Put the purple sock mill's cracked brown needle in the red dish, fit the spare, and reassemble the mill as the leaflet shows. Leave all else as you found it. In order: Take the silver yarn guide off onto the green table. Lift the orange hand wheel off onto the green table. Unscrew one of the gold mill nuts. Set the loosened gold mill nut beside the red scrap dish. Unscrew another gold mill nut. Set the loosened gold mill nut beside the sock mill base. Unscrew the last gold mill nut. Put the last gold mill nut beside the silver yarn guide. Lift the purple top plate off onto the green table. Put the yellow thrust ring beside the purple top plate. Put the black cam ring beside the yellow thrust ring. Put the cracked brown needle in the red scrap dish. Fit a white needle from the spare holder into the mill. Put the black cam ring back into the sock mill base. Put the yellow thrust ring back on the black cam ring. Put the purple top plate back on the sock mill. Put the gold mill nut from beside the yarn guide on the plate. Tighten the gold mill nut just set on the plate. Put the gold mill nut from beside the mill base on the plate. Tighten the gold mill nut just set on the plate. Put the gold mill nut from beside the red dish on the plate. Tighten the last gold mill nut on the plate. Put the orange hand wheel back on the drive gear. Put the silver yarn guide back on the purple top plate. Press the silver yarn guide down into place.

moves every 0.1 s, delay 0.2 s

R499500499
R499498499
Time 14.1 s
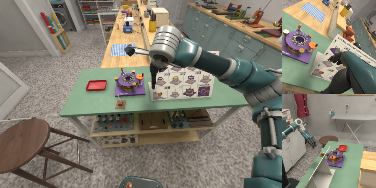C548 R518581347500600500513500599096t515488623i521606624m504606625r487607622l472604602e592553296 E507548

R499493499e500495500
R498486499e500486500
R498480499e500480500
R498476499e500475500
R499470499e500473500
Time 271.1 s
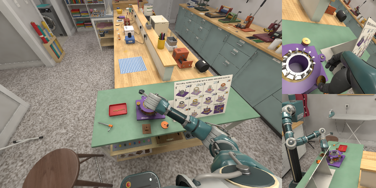C550 R533656346500600500574500567042t530515625i524572625m506572625r490540566l478539560e582617282 E490550

Rt481504501
Rt488503500
hold
R498499499t498499500i500503500m500502500
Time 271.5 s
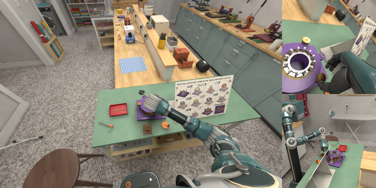C550 R534656345500600500575500566036t518520625i524572625m506572625r490540566l478539560e584617281 E490550

hold
R499498499m500502500
hold
R500493499
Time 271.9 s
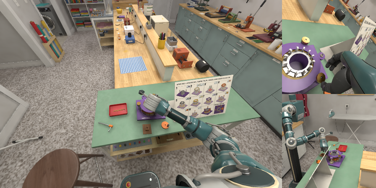C550 R534655345500600500575500566039t515520625i524574625m506574625r490540566l478539560e584617281 E490550

R499486498
R499484499
R499490499
hold
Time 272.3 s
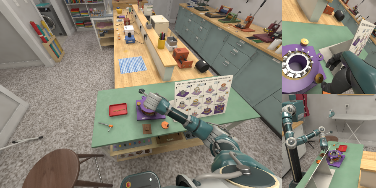C550 R534651344500600500575500566039t515520625i524575625m506574625r490540566l478539560e584616282 E490550

hold
hold
R502496495500501500500t500494500i500505500m500505500
R506494490500502500500t500489500i500510500m500511500
R513503480500504500500t500485500i500515500m500515500
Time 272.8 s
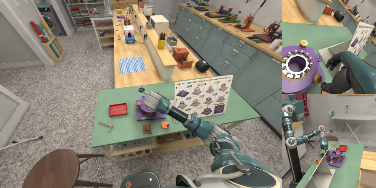C550 R534650344500600500575500566040t515520625i524575625m506574625r490540566l478539560e584616283 E490550

R519518471500505500500
R524534466500505500500
R523542467500505500500e523499467
R516539476e516499476
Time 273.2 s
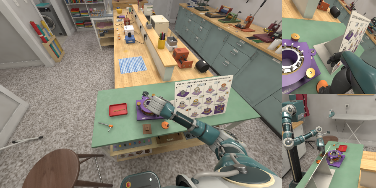C550 R541656334500600500579500561070t515505625i524590625m507590625r490540566l478539560e591617273 E490550

R508529486500502500500t500499500
R503517494
hold
hold
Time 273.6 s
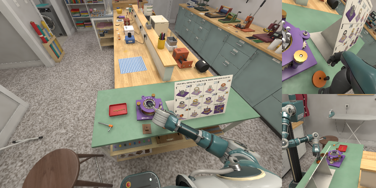C550 R546669328500600500581500558072t515503625i524590625m507590625r490540566l478539560e594617266 E490550

hold
R500508499500497499500
R500517499500494499500
R501522498500494500500
R500520499
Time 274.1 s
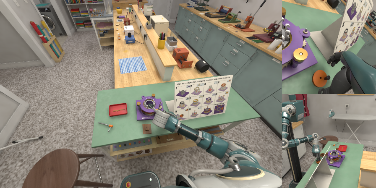C550 R546670328500600500580500559072t515503625i524590625m507590625r490540566l478539560e595617266 E490550

R500518499
R499516499
R499509499
hold
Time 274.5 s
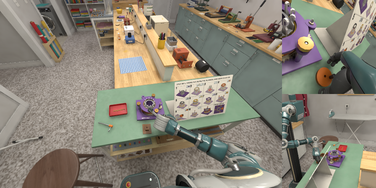C550 R547679328500600500577500564072t515503625i524590625m507590625r490540566l478539560e595618264 E490550

hold
R499501499t500504500i500494500m500495500
hold
Ri500494500m500495500
Rt500504499i500494500m500495500
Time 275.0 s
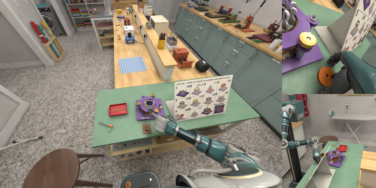C550 R547681328500600500577500564071t515504625i524589625m506590625r490540566l478539560e594619264 E490550

Ri500495500m500495500
Rt500505500i500495500m500495500
Rt500506500i500495500
Ri500495500m500495500
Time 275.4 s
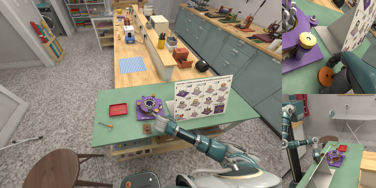C550 R547681328500600500577500564060t515508624i524581625m506586625r490540566l478539560e594619264 E490550

Rt500505500i500495500m500496500
Rt500505500i500495500m500496500
Rt500500501i499500500m500496500
Rm500496500
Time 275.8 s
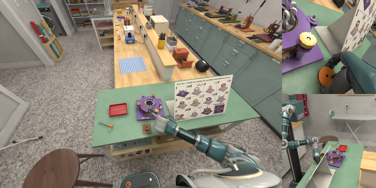C550 R547681328500600500577500564052t515512624i524576625m506581625r490540566l478539560e594619264 E490550

Ri500501500m500496501
Rm500496501
Rm500496500
Rm500495500
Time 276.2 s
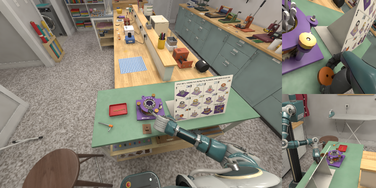C550 R547681328500600500577500563049t515512625i524577625m506576625r490540566l478539560e594619264 E490550

Rt500500499m500495500
Rt501508499i499497500m500498499
Rt502522496i499490498m500492497r500500497l501500498
Rt503534492i498484497m499486495
R499496498t503536491i499483496m499483495r500500497l501501497
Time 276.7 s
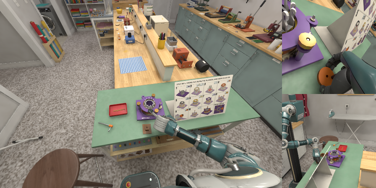C550 R547681328500600500577500564048t515512624i524576625m506574625r490540566l478539560e594619264 E490550

R499487499t503536490i498481496m499482494r500500497l501500497
R499479499m500481494r500500497e506493505
R499477499t502536490r500500497l500500498e506492506
R499483499r500500497l500500498
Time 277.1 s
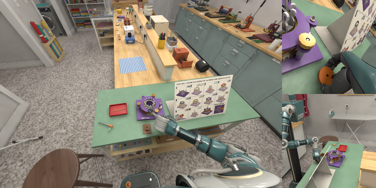C550 R547679328500600500577500564043t515515624i524574625m506573625r490540563l479540557e595618263 E490550

R499491499t502533491i498484496m500483494l500500498
Rt501526494i499487497m500487496r500501497l500501498
Rl500501498
Rl500501498
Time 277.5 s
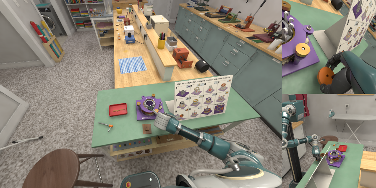C550 R547672328500600500577500563043t515515624i524574625m506573625r490540559l479540554e596616265 E490550

R499498499r499501499
R499488502500496500500
R498476507500492500500
R496463519501486500500r500502499l500501499
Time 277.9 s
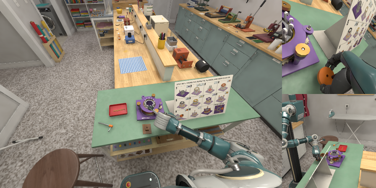C550 R547672328500600500577500563044t515514624i525574625m507573625r490541557l478541552e596616265 E490550

R493456532501481500500t502530493i498486497m499485495
R492455543501477500500t502534492i497484497m499484495
R491461549500475500500t502537490i497482496m499482494e505477527
R491471551500475500500t502533492i498484497m500484495e502479526
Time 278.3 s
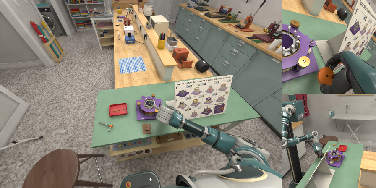C550 R545659335500600500565500576044t515515624i525574625m506573625r490543556l478542551e599611270 E490550

R491482549501476500500t502536490i498482495m500482494
R493498538501480501500
R495511525501485501500
R497519512
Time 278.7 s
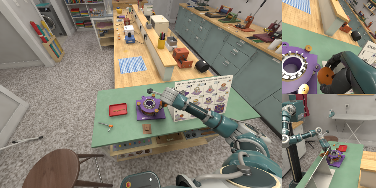C550 R542647355500600500535500594043t515515624i525574626m506573625r490543556l478542551e600603280 E490550

R498521504501497500500
R499515499
R499506498t503529493i498487497m500486495
Rt502526495i498488498m500487496
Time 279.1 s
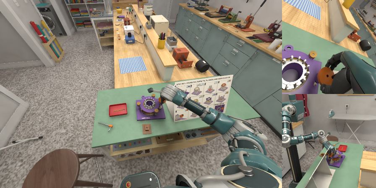C550 R541653363499600500522500598043t514515624i524573625m506573625r490543556l478542551e598604281 E490550

hold
Ri498488497
R498500499
R496501500
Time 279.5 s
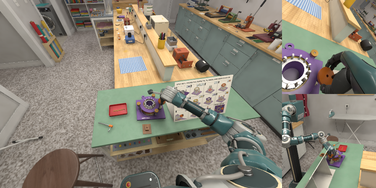C550 R541655363499600500522500598044t514514624i524574626m506573625r490543556l478542551e598604281 E490550

R495501501
Rt503531493i498486497m499486495
Rt503534491i498484496m499484494
Rt504537490i497483496m499482494
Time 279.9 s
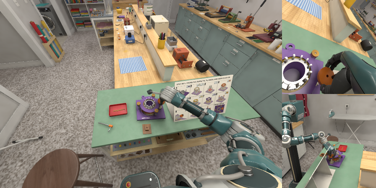C550 R540655363499600500522500598044t514514624i524573625m506573625r490543556l478542551e597605281 E490550

hold
hold
R499500499500499499500
R498501499t501529493i499486497m501486495
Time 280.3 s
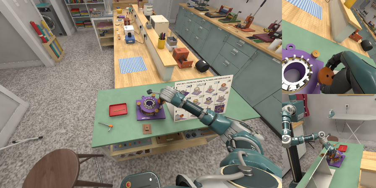C550 R540655363499600500522500598043t516515624i523574625m505573625r490543556l478542551e597605281 E490550

R498502499t500526494i499488497m501487496
R499503499
R500505499
R499505499
